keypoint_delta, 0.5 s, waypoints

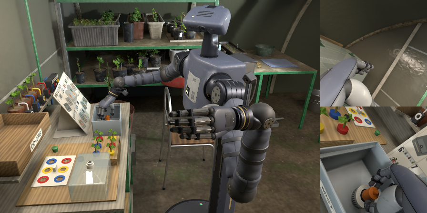R -314 755 1422, 1 100 1, -80 2 -60, 31, tips 15 24 124, 24 70 125, 6 70 126, -10 40 64, -22 40 58. L 48 298 577, -96 13 23, 27 36 89, 96, tips 15 12 123, 21 -106 124, 4 -106 125, -13 -107 122, -28 -104 102. Base. Camera 828, 0 43 90, 100 0 0

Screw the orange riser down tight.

R500499502455500512539499481t500503500i500497500m500497500r500500502l500500501 L500500500
